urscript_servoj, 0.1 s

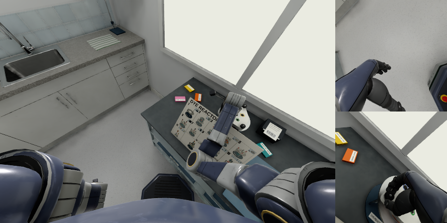R joints -29 30 54 92 -29 -72 7, 535 -326 980, 0 1 -100, 80 -60 0, 17, tips 15 32 124, 24 63 125, 6 64 124, -10 41 58, -21 40 53. L joints 96 17 0 22 -7 -34 -33, 29 468 594, -38 -44 -81, -38 -72 57, 96, tips 15 12 123, 21 -106 124, 4 -106 125, -13 -107 122, -28 -104 102. Torso joints 720. Base. Camera 104 4 1570, 57 2 -82, 4 -100 0
servoj([-0.5103, 0.5267, 0.9486, 1.5989, -0.5130, -1.2543, 0.1240]) # right
rq_move(209) # right
set_thumb([0.015, 0.032, 0.124]) # right
set_index([0.024, 0.063, 0.125]) # right
set_middle([0.006, 0.064, 0.124]) # right
set_ring([-0.010, 0.041, 0.058]) # right
set_little([-0.021, 0.040, 0.053]) # right
servoj([1.6773, 0.2978, -0.0048, 0.3924, -0.1157, -0.6010, -0.5724]) # left
rq_move(0) # left
set_thumb([0.015, 0.012, 0.123]) # left
set_index([0.021, -0.106, 0.124]) # left
set_middle([0.004, -0.106, 0.125]) # left
set_ring([-0.013, -0.107, 0.122]) # left
set_little([-0.028, -0.104, 0.102]) # left
set_torso([0.720])
set_base([0.000, 0.000, 0.0000])

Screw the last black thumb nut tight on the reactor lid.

servoj([-0.5646, 0.6409, 0.9489, 1.4666, -0.9186, -1.3258, 0.6585]) # right
rq_move(249) # right
set_thumb([0.019, 0.057, 0.113]) # right
set_index([0.022, 0.051, 0.120]) # right
set_middle([0.006, 0.053, 0.120]) # right
set_ring([-0.010, 0.041, 0.057]) # right
set_little([-0.021, 0.041, 0.051]) # right
set_base([0.000, 0.000, -0.0003])
